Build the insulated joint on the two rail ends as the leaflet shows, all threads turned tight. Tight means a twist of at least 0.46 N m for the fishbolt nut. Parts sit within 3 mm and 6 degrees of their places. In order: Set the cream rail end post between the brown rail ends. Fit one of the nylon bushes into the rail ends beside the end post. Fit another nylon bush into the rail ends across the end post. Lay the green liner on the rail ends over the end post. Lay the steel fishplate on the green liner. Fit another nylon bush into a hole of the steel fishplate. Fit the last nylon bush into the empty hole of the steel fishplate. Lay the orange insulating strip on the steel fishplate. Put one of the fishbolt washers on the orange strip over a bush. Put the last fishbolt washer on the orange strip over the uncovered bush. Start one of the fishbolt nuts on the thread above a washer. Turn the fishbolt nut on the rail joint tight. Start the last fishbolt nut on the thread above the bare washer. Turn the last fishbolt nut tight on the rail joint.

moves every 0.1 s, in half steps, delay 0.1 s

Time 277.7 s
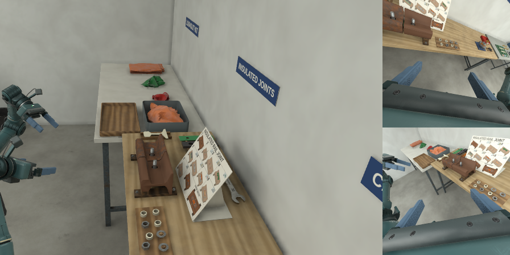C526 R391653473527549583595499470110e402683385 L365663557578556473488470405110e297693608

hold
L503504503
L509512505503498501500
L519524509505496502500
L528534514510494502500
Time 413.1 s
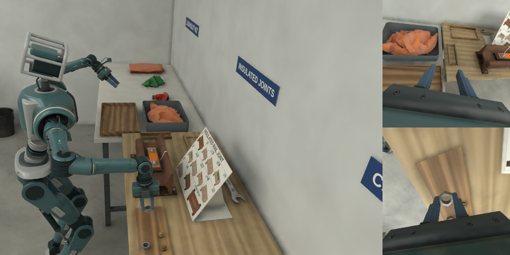C526 R478729522517598493596486525029e399667498 L399672733574567500500500400050e291666745

R509446586486440489500
R503450593489438494500
R499454595488438499500
R500460601489438501500
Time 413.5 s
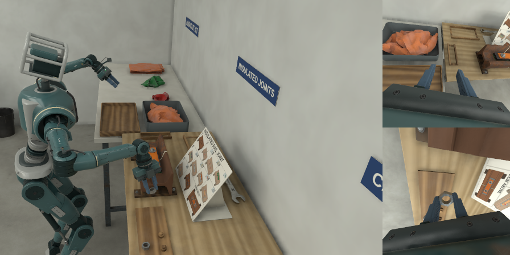C526 R479718541527596493573484566029e405668501 L399672733574567500500500400050e291666745

R502468605490438502500
R503480607489436505500e560502541
R503488607490434507500e562500549
R497496605490434511500e562500553
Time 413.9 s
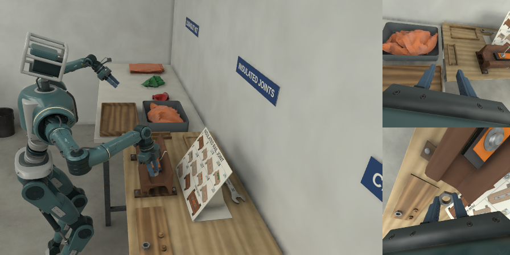C526 R480712564527596499534492594029e417668510 L399672733574567500500500400050e291665745

R492500598490436516500e563500561
R488498589492440521500
R486498579493444523500
R487504568493448523500
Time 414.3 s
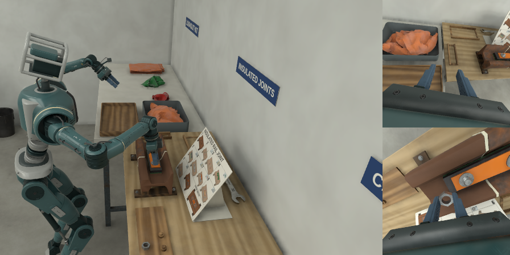C526 R478712584513599502488499599029e430668523 L399672733574567500500500400050e291666745

R490510555494456520500
R494516536496470515500
R498518519497484508500
R499514507
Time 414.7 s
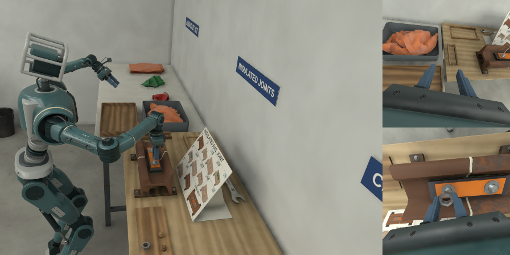C526 R476714595499600500460500592029e435669533 L399672733574567500500500400050e291666745

R500510500
hold
hold
hold
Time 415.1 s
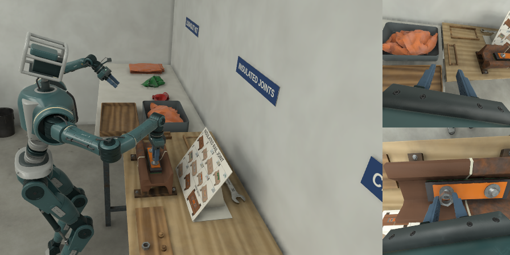C526 R476716595499600500459500591029e435670533 L399672733574567500500500400050e291666745

R498500501
R498502501
R498506501
R500510500
R500510500
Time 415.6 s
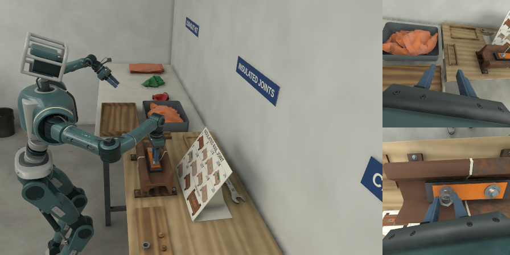C526 R476717595499600500459500591029e435670533 L399672733574567500500500400050e291666745

R500510500
R498508501
R500504500500506500500
R500504500500544500500
